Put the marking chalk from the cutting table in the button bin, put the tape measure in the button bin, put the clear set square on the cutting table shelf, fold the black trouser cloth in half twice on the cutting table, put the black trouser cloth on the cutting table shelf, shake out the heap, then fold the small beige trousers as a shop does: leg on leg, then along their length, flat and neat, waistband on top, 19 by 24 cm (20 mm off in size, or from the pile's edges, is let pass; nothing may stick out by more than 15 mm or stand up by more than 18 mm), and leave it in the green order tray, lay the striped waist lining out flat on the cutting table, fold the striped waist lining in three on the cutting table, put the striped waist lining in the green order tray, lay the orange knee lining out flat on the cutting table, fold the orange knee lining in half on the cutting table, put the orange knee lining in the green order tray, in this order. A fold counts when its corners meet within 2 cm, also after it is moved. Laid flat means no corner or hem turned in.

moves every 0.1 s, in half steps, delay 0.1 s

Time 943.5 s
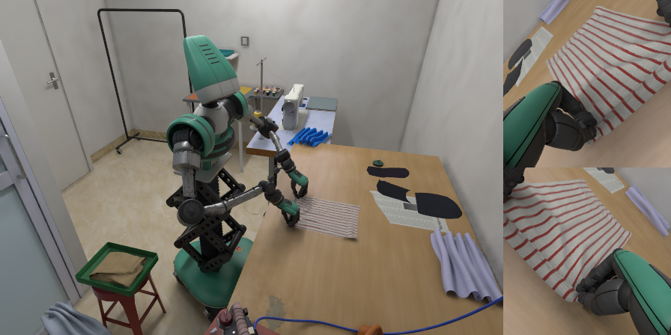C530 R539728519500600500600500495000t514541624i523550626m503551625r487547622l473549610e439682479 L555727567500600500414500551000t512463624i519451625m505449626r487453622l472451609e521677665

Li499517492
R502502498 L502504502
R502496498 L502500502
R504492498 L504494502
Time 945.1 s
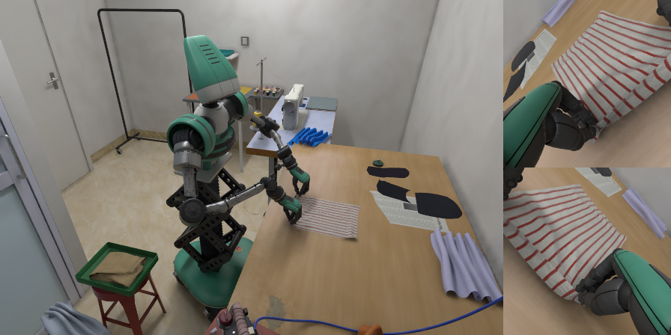C530 R540723518500600500600500495000t514541624i523549625m504552625r487547622l473549610e441681478 L557722567500600500414500551000t513462624i521450626m504449626r487453622l472451609e523676665

R519472490 L522472496
R523476492 L526476495
R529480489 L530480495
R531484489 L531484493
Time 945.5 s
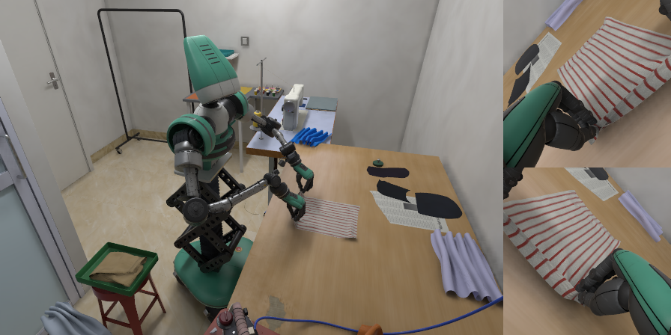C530 R544717517500600500600500495000t514541624i523549625m504552625r487547622l473549610e445680478 L562716566500600500414500551000t513462624i521450626m504449626r487453622l472451609e525674663

R533484488 L533484492
R533484490 L533486492
R533488488 L533490492e515488486
R533494488 L535494492
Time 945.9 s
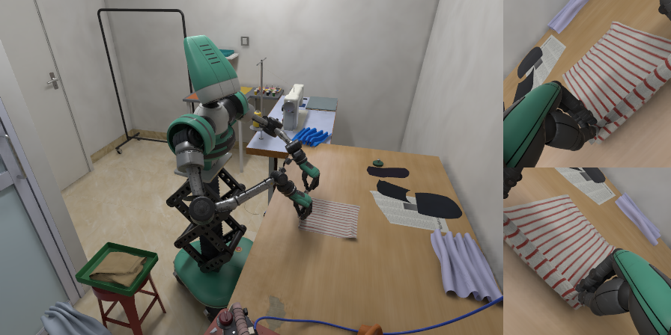C530 R551714515500600500600500495000t514541624i523549625m504552625r487547622l473549610e451680479 L568713564499600500414500551000t513462624i521450626m504449626r487453622l472451609e527673660

R533502488 L535500490
R535506488 L535504490
R535506488e525494507 L535506492
R535508488 L535508492
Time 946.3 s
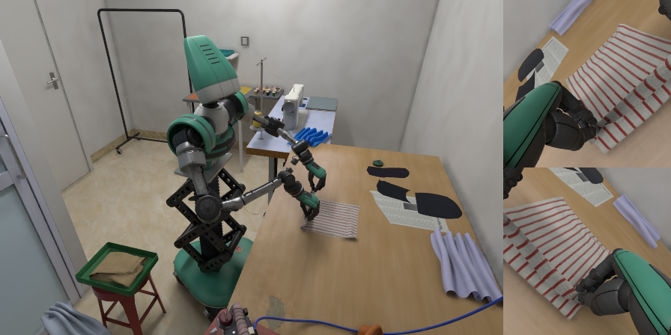C530 R558714512499600500600501495000t514541624i523549625m504552625r487547622l473549610e456680481 L576712562499600500414499551000t513462624i521450626m504449626r487453622l472451609e530672656

R531514489 L533514492
R527522491 L529522493
R527522491 L527524493
R527524489 L528526495
